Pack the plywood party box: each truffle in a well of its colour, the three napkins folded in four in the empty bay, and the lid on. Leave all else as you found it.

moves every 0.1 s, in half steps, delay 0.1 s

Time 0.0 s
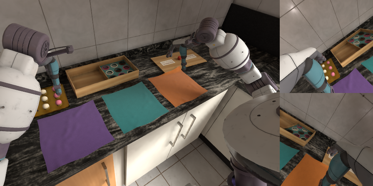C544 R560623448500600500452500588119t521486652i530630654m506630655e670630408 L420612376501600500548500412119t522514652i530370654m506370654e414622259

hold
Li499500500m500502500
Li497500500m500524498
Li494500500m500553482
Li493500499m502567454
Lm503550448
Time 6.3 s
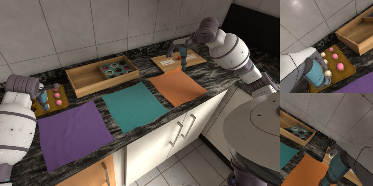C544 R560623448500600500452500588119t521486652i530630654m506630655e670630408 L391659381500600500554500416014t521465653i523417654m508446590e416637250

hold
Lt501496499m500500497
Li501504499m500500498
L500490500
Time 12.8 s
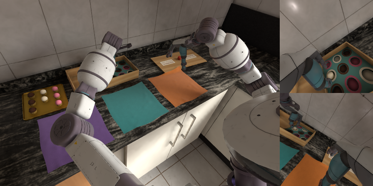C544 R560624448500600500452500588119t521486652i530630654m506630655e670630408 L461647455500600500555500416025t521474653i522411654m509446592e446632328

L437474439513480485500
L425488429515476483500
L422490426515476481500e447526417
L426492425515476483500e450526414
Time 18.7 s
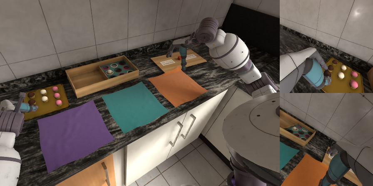C544 R560623448500600500452500588119t521486652i530630654m506630655e670630408 L379652373515571569598501478013t521466653i523419655m509446588e420642219

L549452551
L562468565
L567472568
L567474568
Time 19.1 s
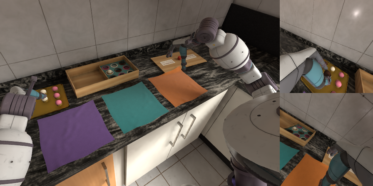C544 R560624448500600500452500588119t521486652i530630654m506630655e670630408 L390642384515571569598500478013t521466653i523419655m509446588e419646231

L567480570e502524583
L569486572e505518585
L569494572e509520586
L567500572e513522587
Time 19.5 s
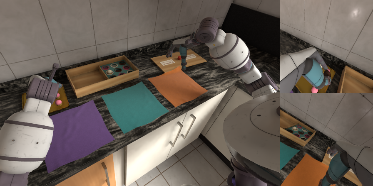C544 R560623448500600500452500588119t521486652i530630654m506630655e670630408 L405638399515571569598500478013t521466653i523419655m509446588e419651250

L568502574e517522586
L568502574e519516586
L567502572e521512586
L567502572502498500500e525512583
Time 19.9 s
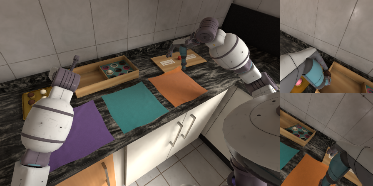C544 R560623448500600500452500588119t521486652i530630654m506630655e670630408 L419638415515571569598500478013t521466653i523419655m509446588e423655268

L567502572e529512584
L496504501500500500500
hold
hold
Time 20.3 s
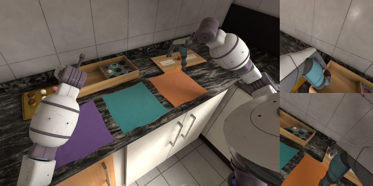C544 R560623448500600500452499588119t521486652i530630654m506630655e670630408 L422638418515571569598501479013t521466653i523419655m509446588e424656274

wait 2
Le495492497
Le487472488
L498500500e480452480
Le477444476
